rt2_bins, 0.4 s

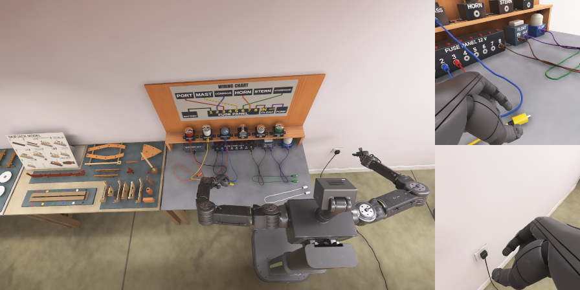R 539 -473 97, 49 32 -81, 37 -92 -14, 12, tips 13 22 105, 13 57 106, 5 36 62, -9 33 56, -18 33 50. L 377 410 62, -20 -54 -82, -94 35 0, 13, tips 12 -21 104, 13 -57 105, 6 -36 62, -8 -34 55, -18 -33 50. Base. Camera -172 394 1538, 50 5 -87, -2 -100 -6

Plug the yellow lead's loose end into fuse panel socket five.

0 128 128 128 128 128 128 218 128 128 128 128 128 128 128 128 128 128 128 128 128 128 128 136 115 104 128 128 128 207 128 128 128 128 128 128 128 128 128 128 128 128 128 128 128 128 128 128
